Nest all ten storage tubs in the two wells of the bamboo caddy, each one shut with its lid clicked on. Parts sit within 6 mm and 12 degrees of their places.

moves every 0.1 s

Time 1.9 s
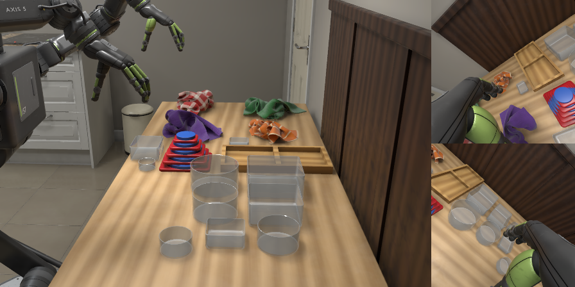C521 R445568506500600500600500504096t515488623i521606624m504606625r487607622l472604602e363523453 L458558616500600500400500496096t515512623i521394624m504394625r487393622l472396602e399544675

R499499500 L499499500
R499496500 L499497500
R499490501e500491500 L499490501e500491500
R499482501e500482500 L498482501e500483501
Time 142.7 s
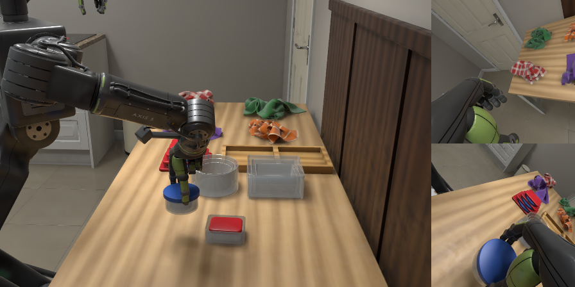C521 R482614478500600500476500597076t515501625i524592625m506593626r490542556l478542551e427540435 L388535683500600500422500438055t515488624i521418626m504418625r488417622l473416609e312537670

R516495560500506500500
R516499560501506500500
R515500560501506500500
R515500560500506499500
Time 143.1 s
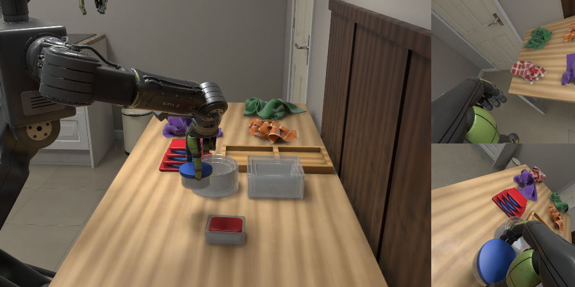C521 R490613504499600500485500599076t515501625i524592625m506593626r490542556l478542551e441542440 L388535683500600500422500438055t515488624i521418626m504418625r488417622l473416609e312537670

R515499560500506499500
R514499559501506500500
R515501557501507500500
R513502548501506499500
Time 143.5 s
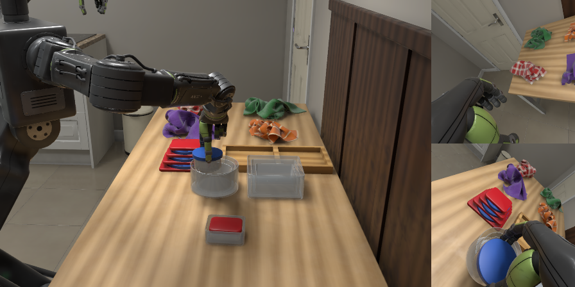C521 R496613527499600500493500600076t515501625i524592625m506593626r490542556l478542551e458549449 L388535683500600500422500438055t515488624i521418626m504418625r488417622l473416609e312537670

R508504535501504499500
R504504520
R501501507
hold
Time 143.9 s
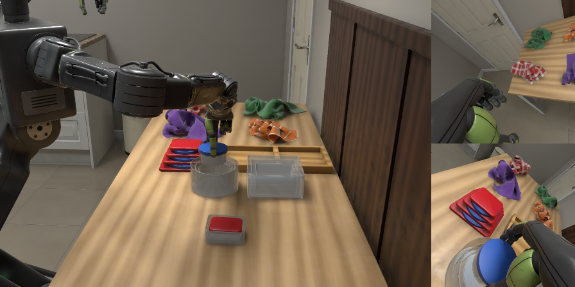C521 R500615541500600500497500600076t515501625i524592625m506593626r490542556l478542551e465553455 L388535683500600500422500438055t515488624i521418626m504418625r488417622l473416609e312537670

hold
hold
hold
hold
R499499498
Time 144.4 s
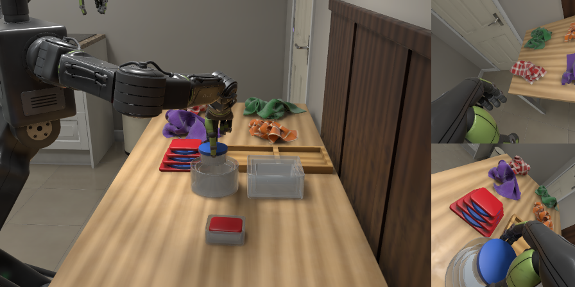C521 R500615541500600500497500600076t515501625i524592625m506593626r490542556l478542551e465552455 L388535683500600500422500438055t515488624i521418626m504418625r488417622l473416609e312537670

hold
hold
hold
R501501498499500500500
R503504497
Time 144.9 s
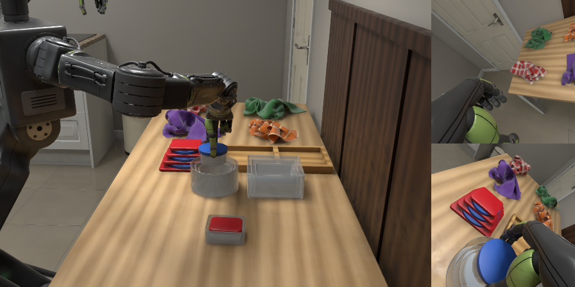C521 R500615540500600500497500600076t515501625i524592625m506593626r490542556l478542551e464552455 L388535683500600500422500438055t515488624i521418626m504418625r488417622l473416609e312537670

R502507498
R500510499
R500515500
R499519500
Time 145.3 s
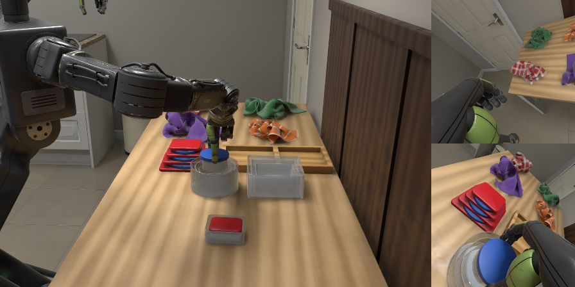C521 R501619540500600500497500600076t515501625i524592625m506593626r490542556l478542551e465553456 L388535683500600500422500438055t515488624i521418626m504418625r488417622l473416609e312537670

R499517500
R499512500
R499506499
hold
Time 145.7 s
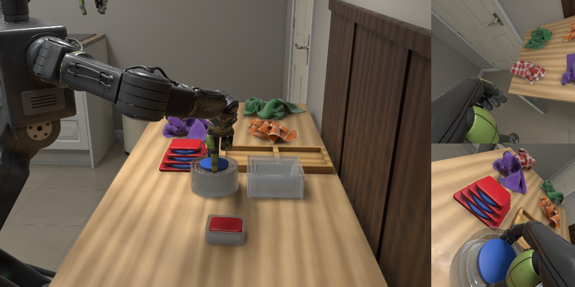C521 R501627540500600499497501600076t515501625i524592625m506593626r490542556l478542551e466555457 L388535683500600500422500438055t515488624i521418626m504418625r488417622l473416609e312537670

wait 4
R500498500
hold
hold
hold
R499499500t501505500i499497500m500498500
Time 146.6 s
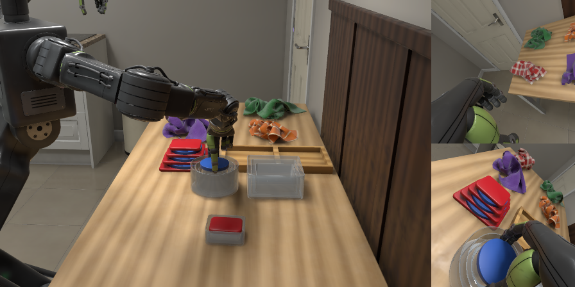C521 R501626539500600499497501600076t515501625i524592625m506593626r490542556l478542551e466555457 L388535683500600500422500438055t515488624i521418626m504418625r488417622l473416609e312537670

Rt501500500i500499500m500499500
Rt500498500i500502500m500502500
Rt499496500i500504500m500505500
Ri500505500m500505500
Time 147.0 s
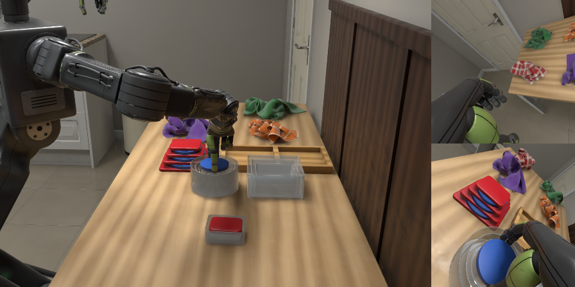C521 R501626540500600499497501600081t516498625i524594625m506595626r490542556l478542551e466555457 L388535683500600500422500438055t515488624i521418626m504418625r488417622l473416609e312537670

Ri500506500m500505500r500499502l500499501
Rt500499500r500499504l500499503
Rt500499500l501498506
Rt500499500r500499507l500500504
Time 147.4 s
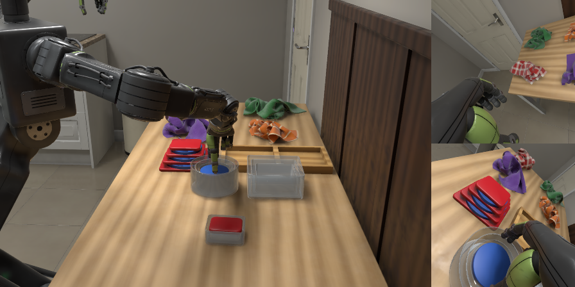C521 R501626540500600499497501600089t515496625i524600625m507599626r490541559l478541552e466555457 L388535683500600500422500438055t515488624i521418626m504418625r488417622l473416609e312537670

R499498500r500499505l500500502
R499497500r500499505l500500502
Rr500500502
R500498499r500500502
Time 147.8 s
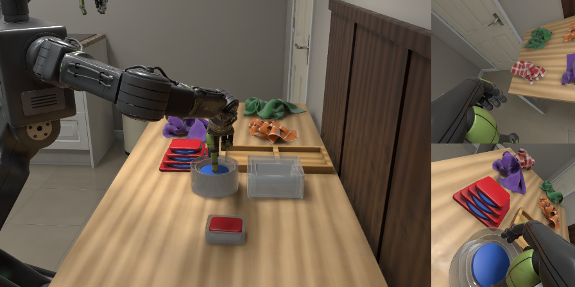C521 R501626540500600499497501600090t515495625i524600625m507599626r490540565l478540556e466555457 L388535683500600500422500438055t515488624i521418626m504418625r488417622l473416609e312537670

R500498499l500500502
hold
hold
R499493500
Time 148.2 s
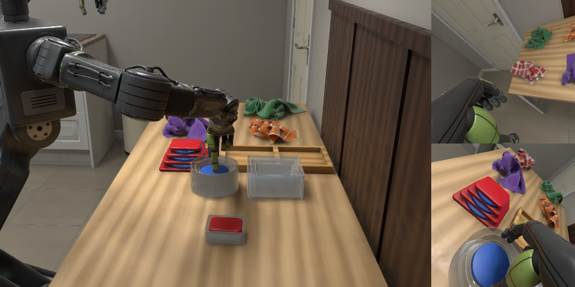C521 R501626540500600499497501600090t515495625i524600625m507599626r490540566l478540559e466555457 L388535683500600500422500438055t515488624i521418626m504418625r488417622l473416609e312537670

R498487501t500499500m500501500l501499501
R494487508500501499500
R489491518t500499500
R481495533500502500500e513504514
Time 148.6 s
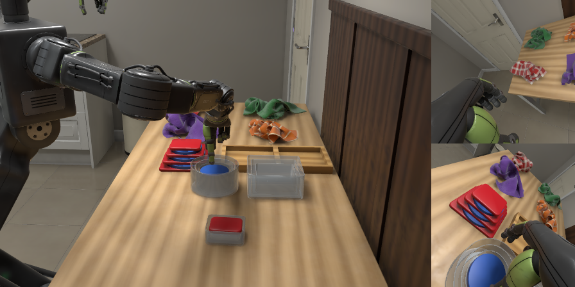C521 R498621545501600499499501600091t515494625i524600625m507600626r490540566l479539560e467554457 L388535683500600500422500438055t515488624i521418626m504418625r488417622l473416609e312537670

R475497545501503500500e518506522
R472497551501503500500
R470499553501504500500
R470499553501504500500
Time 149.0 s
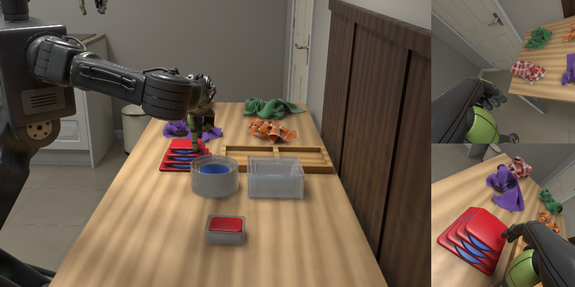C521 R486621569500600500503500600091t515493625i524600625m507600626r490540566l479539560e476559469 L388535683500600500422500438055t515488624i521418626m504418625r488417622l473416609e311536670

R473500547501503500500
R479503536501503500500
R485505524
R493503511501501500500
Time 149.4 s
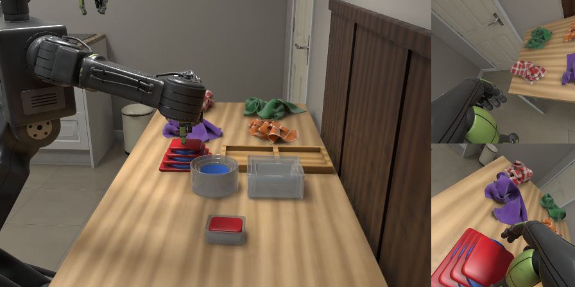C521 R478623584501600500506500600091t515494625i524600625m507600626r490540566l479539560e482565484 L388535684500600500422500438055t515488624i521418626m504418625r488417622l473416609e311536670

R498500502
hold
hold
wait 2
R500500498
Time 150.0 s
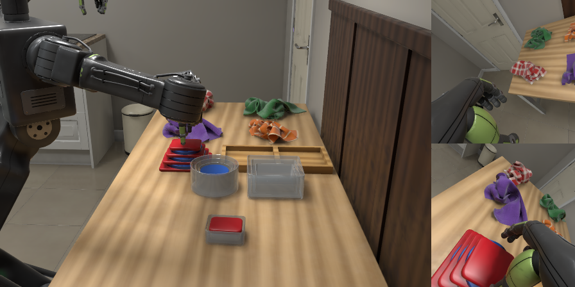C521 R478623584501600501507499600091t515494625i524600625m507600626r490540566l479539560e482565485 L388535683500600500422500438055t515488624i521418626m504418625r488417622l473416609e311536670

hold
hold
hold
R500506499
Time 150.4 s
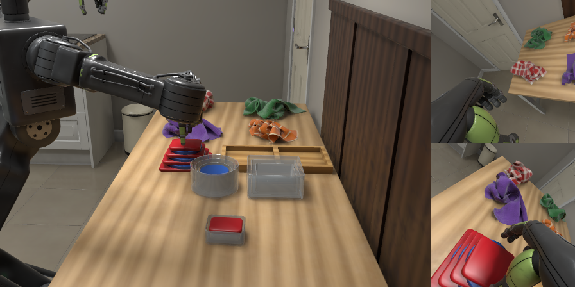C521 R478623583501600501507499600091t515494625i524600625m507600626r490540566l479539560e482565484 L388535683500600500422500438055t515488624i521418626m504418625r488417622l473416609e311536670

R500513499499500500500
R500514499e501502503
R500512499500500500500t500504500i500494500m500496500
R500508499
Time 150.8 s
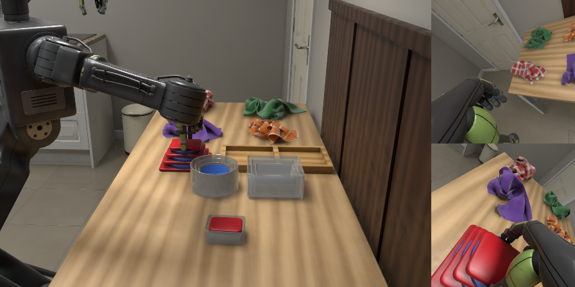C521 R478629583500600500507500600087t515495625i524597625m507599626r490540566l479539560e482566485 L388535683500600500422500438055t515488624i521418626m504418625r488417622l473416609e311537670

Rt500504500m500496500
R500501499t500505500i500496500m500495500
hold
Rt500506500
Rt500503500m500499500
Rt500507501i499496500m500497500r500500499l500500499
Rt500511502i499494501m500495500r500500497l500500497
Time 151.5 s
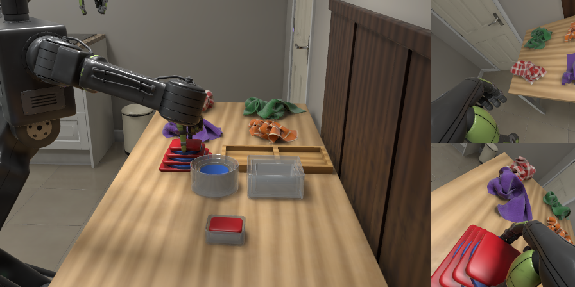C521 R479629584501600500507500600083t515497624i524593625m507597625r490540566l479539560e482567486 L388535683500600500422500438055t515488624i521418626m504418625r488417622l473416609e311537670

Rt500515502i499492501m500492500l501500497
R500499498r500500497
R500497497t501512501i500492500r500500497l501501497
R501490494r500500497
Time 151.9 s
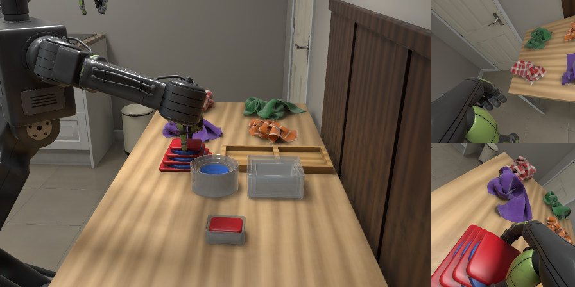C521 R479629583500600500507500600078t514500625i524592625m507594625r490540563l479539556e482566485 L388535683500600500422500438055t515488624i521418626m504418625r488417622l473416609e311537670

R502483488i499491500m500496500r500500497
R507481473t501512501r500500497l500500498
R512483456
R515489444500501500500m499497500r500501497l500500498
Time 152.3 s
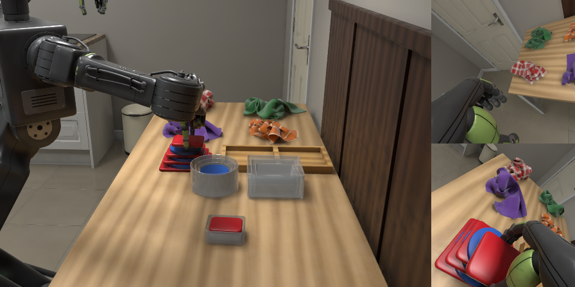C521 R482622572501600500507500600078t515500625i524592625m507593625r490540559l479540553e478561474 L388535684500600500422500438055t515488624i521418626m504418625r488417622l473416609e311537670

R516496440
R517499439
R517499440m500497500r499501499l500501499
R517499440499501500500
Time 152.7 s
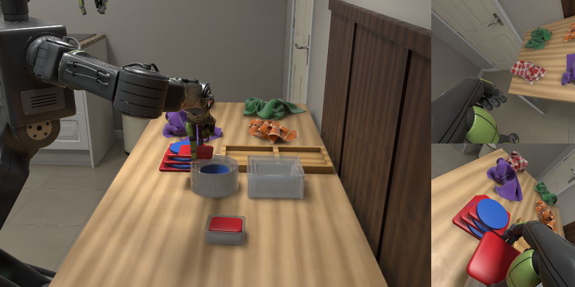C521 R489621545501600501508499600078t515500625i524592625m506593625r490541557l479540552e463552454 L388535683500600500422500438055t515488624i521418626m504418625r488417622l473416609e311537670

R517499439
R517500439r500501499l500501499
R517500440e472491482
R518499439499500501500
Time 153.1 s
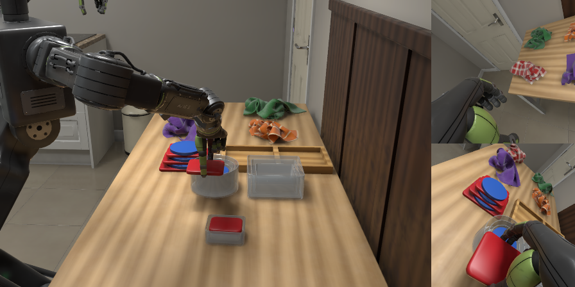C521 R496621518501600500510500600078t515500625i524592625m506593625r490542556l478542551e449545443 L388535683500600500422500438055t515488624i521418626m504418625r488417622l473416609e311537670

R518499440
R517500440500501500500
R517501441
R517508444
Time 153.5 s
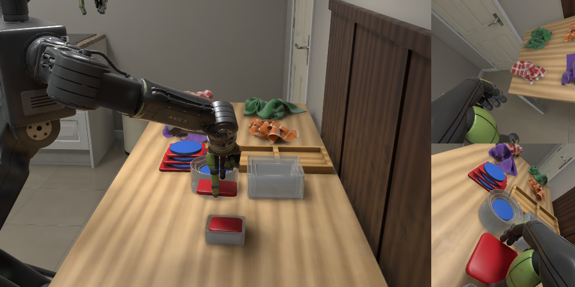C521 R503621491501600501512499599068t515506625i523587625m506591625r490542556l478542551e441544440 L388535683500600500422500438055t515488624i521418626m504418625r488417622l473416609e312537670

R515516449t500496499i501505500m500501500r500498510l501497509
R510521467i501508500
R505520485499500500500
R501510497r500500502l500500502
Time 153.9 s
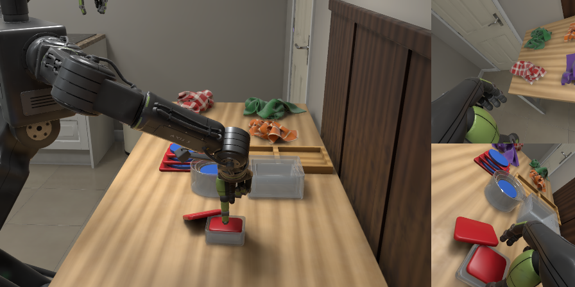C521 R507628476501600500511499599073t515504625i524591625m506592625r490540565l479539558e444546441 L388535683500600500422500438055t515488624i521418626m504418625r488417622l473416609e312537670

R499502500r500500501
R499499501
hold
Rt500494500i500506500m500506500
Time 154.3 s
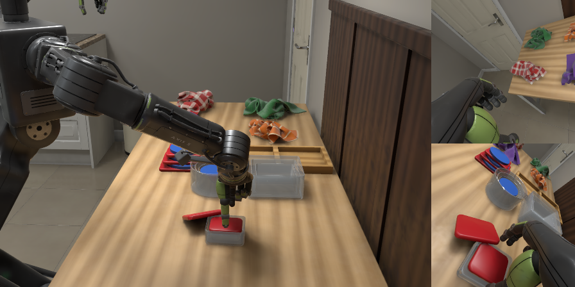C521 R507630475501600500512500599075t515502624i524592625m506592625r490540566l479539559e444546441 L388535683500600500422500438055t515488624i521418626m504418625r488417622l473416609e312537670

R499495500t500486499i500514499m500514500
R499491500
R498488502499503499500
R496487504498507497500
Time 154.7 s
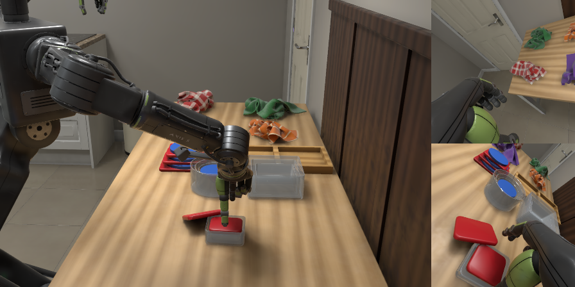C521 R507627475501600499512500599096t515489623i524606624m506605625r490540566l479539559e442545440 L388535683500600500422500438055t515488624i521418626m504418625r488417622l473416609e312537670

R494488506497511496500t500499500
R492489508496515495500
R491493510495517494500
R490496510495518493500
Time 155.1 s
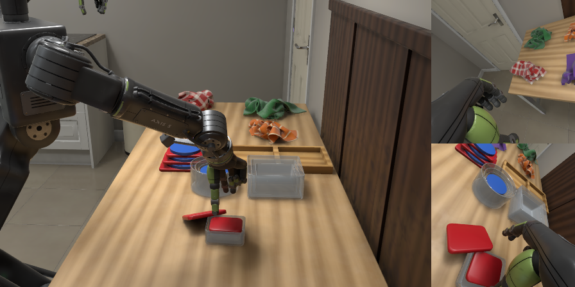C521 R505623478507600493531504595096t515488623i524606624m506606625r490540566l479539559e434539437 L388535683500600500422500438055t515488624i521418626m504418625r488417622l473416609e312537670

R491499510495518493500
R492501510496517494500
R494502508497514495500
R496502505498510496500e513473514
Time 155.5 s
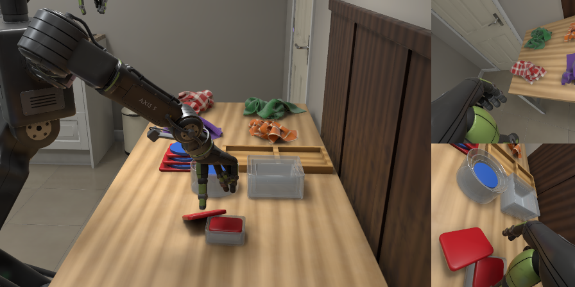C521 R501623481514597482556507582096t515488623i524606624m506606625r490540566l479539559e434525441 L388535683500600500422500438055t515488624i521418626m504418625r488417622l473416609e312537670

R496502505499506498500e510484510
R496502504499505499500
R497501503499506498500e497504497
R498499502499506497500
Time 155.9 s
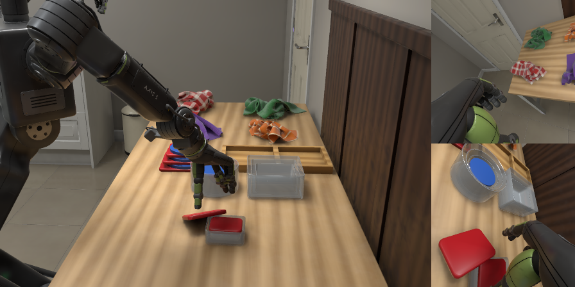C521 R500624483515597479563507577096t515488623i524606624m506606625r490540566l479539559e436522443 L388535683500600500422500438055t515488624i521418626m504418625r488417622l473416609e312537670

R499499503498506497500
R497502505496510496500e488527487
R494504508495516494500e492531489
R494505510495519492500e498534492
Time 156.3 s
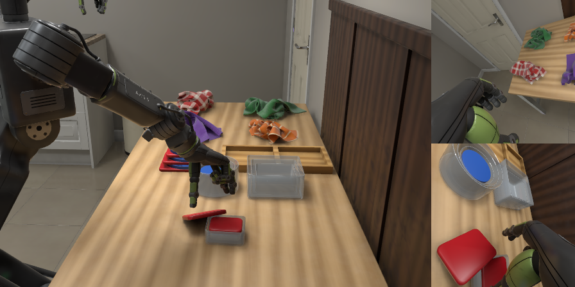C521 R498625485516595472575507566096t515488623i524606624m506606625r490540566l479539559e431533437 L388535683500600500422500438055t515488624i521418626m504418625r488417622l473416609e312537670

R494506511495519492500
R494508510495519492500
R494510509495518493500
R494511508496516494500
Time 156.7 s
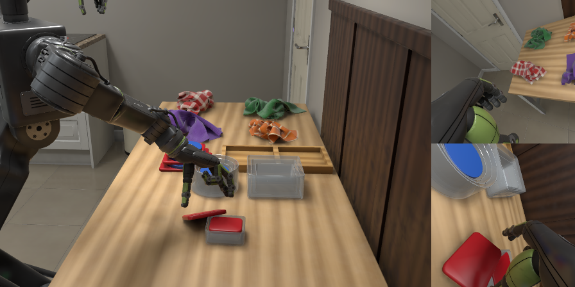C521 R495629489517590460591502542096t515488623i524606624m506606625r490540566l479539559e439545438 L388535683500600500422500438055t515488624i521418626m504418625r488417622l473416609e312537670

R495511507497513495500
R497508504
R499503501499502499500
hold
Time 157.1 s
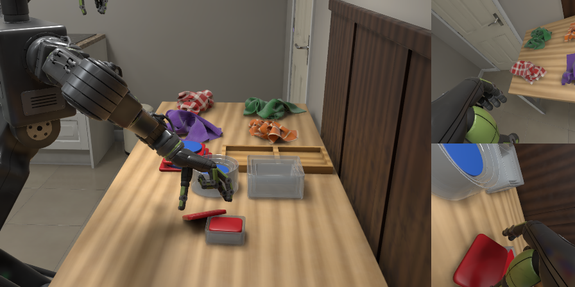C521 R494633491516588455595499531096t515488623i524606624m506606625r490540566l479539559e448548442 L388535683500600500422500438055t515488624i521418626m504418625r488417622l473416609e312537670

hold
hold
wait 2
R500499501
hold
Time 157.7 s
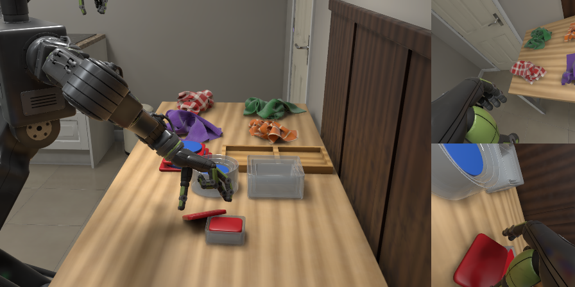C521 R494632491516588455595499531096t515488623i524606624m506606625r490540566l479539559e448548443 L388535683500600500422500438055t515488624i521418626m504418625r488417622l473416609e312537670

hold
hold
R498508499501500501500
R497515498
R498517499
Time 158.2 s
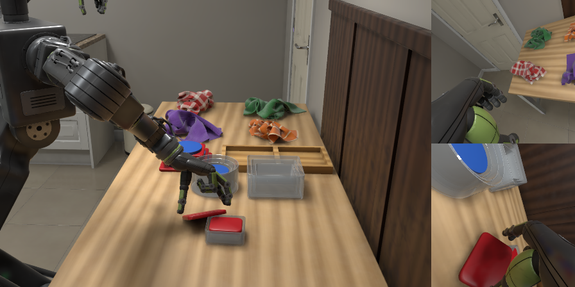C521 R493636491515588456595499531096t515488623i524606624m506606625r490540566l479539559e449549443 L388535683500600500422500438055t515488624i521418626m504418625r488417622l473416609e312537670

R499515500t500506501i500495501m500495500
R500510500
R500504500i500495501m500495500
Rt500506502i500498501m500500501
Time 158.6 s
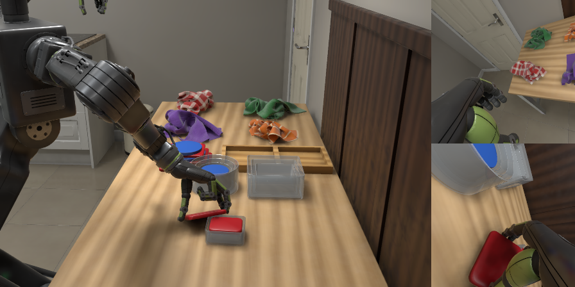C521 R493640491515588456595499531096t514489622i524602625m506602625r490540566l479539559e452550445 L388535683500600500422500438055t515488624i521418626m504418625r488417622l473416609e312537670

Rt501511504i500497502m500498501r500500498l500500499
Rt502514504i500494502m500495501r500500497l501500497
Ri499492502
Rr500500497
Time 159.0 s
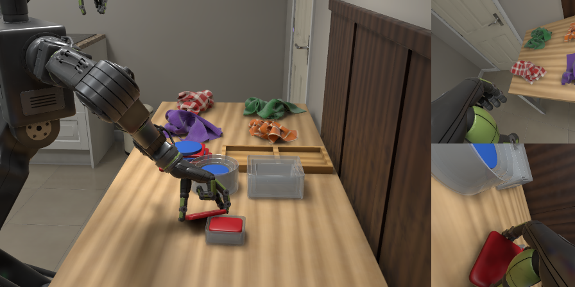C521 R493640491516588456595499531095t515492624i524602625m506601626r490540564l479539557e452550445 L388535683500600500422500438055t515488624i521418626m504418625r488417622l473416609e312537670

R500501499r500500497l501500497
R500501499500500501500t502513503
R500499499i500494501m500497500r500500497
R500496498r500500497l500500498
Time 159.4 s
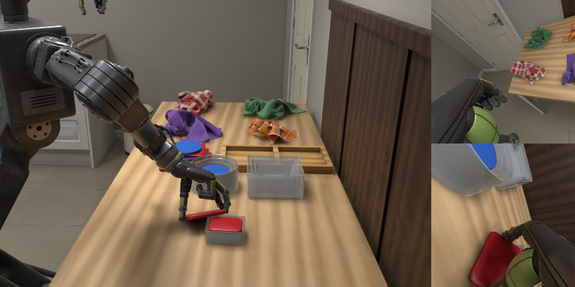C521 R493640491516588456595499532095t515491624i523601626m506601626r490540561l480539554e452550445 L388535683500600500422500438055t515488624i521418626m504418625r488417622l473416609e312537670

R501488496501502501500
R505480494504504501500
R513479484512511503500t500514503i500496501r500501498l500501499e467491483
R520482475519517504500e459494481
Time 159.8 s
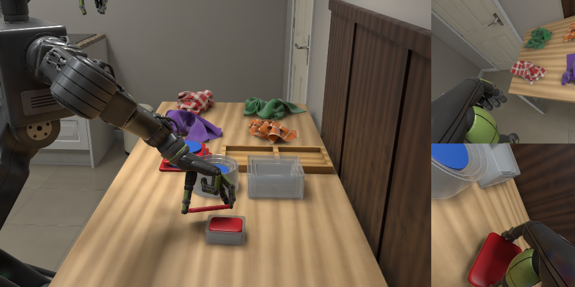C521 R496633487508594466598499519095t516491624i524601626m506600626r491540558l479540552e443547440 L388535683500600500422500438055t515488624i521418626m504418625r488417622l473416609e312537670

R525488470524521503500
R524495470524521502500
R520498476520517501500t500514503r499501499l500501499
R513499484513512499500
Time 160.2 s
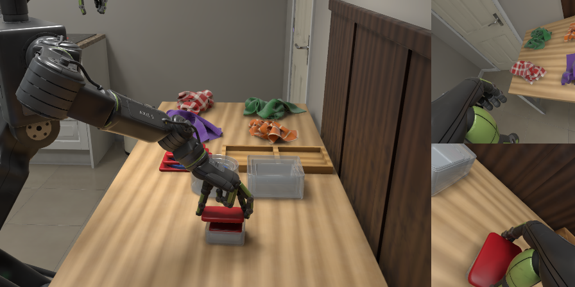C521 R505631476501600497600499491095t515491624i524601626m506601626r490541557l479541552e431545436 L388535683500600500422500438055t515488624i521418626m504418625r488417622l473416609e312537670

R507499492507506499500
R502499498502502499500r500502499l500501500
hold
hold
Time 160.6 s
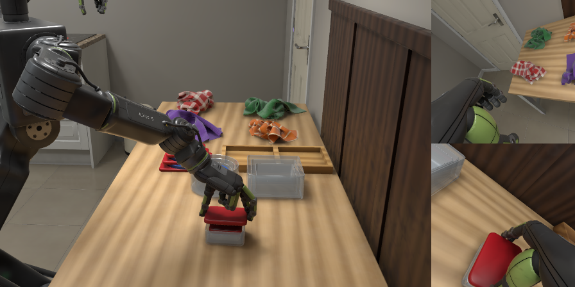C521 R506631475502600501599498487095t515491624i524601626m506601626r490543556l478542551e430546435 L388535683500600500422500438055t515488624i521418626m504418625r488417622l473416609e312537670

R501500503494500503500t501517503i500494501m500496500
R502500506488500506500t501526504i499489502m500491500
R503500506488500506500t501530503i499487502m500489500
R502500505491500504500t501529503
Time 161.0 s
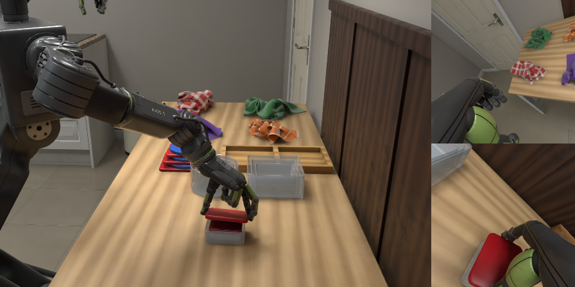C521 R507631476495599489599503487093t515492624i524600626m506600626r490543556l478542551e437546438 L388535683500600500422500438055t515488624i521418626m504418625r488417622l473416609e312537670

R501502503t501528503i499488502
R500504500t501527503i499489502
R498503499
R498501499t501525503m500491500
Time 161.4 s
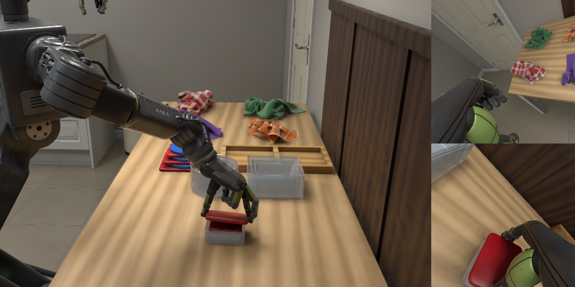C521 R507633477494599485599504487093t515492624i524600626m506600626r490543556l478542551e440546439 L388535683500600500422500438055t515488624i521418626m504418625r488417622l473416609e312537670

R497500498i499490502
R497500497501500499500
R497501497503500497500t501524503
R497502497504500496500
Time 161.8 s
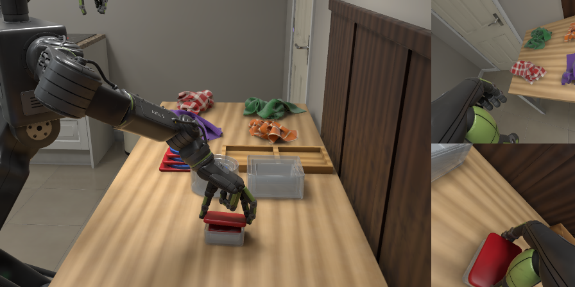C521 R506633476496599487599502487093t515492624i523600626m506600626r490543556l478542551e438546438 L388535683500600500422500438055t515488624i521418626m504418625r488417622l473416609e312537670

R497502498504500496500
R497503499504500497500
R499503500502500498500t501523504i500491502m500492501
R499503500
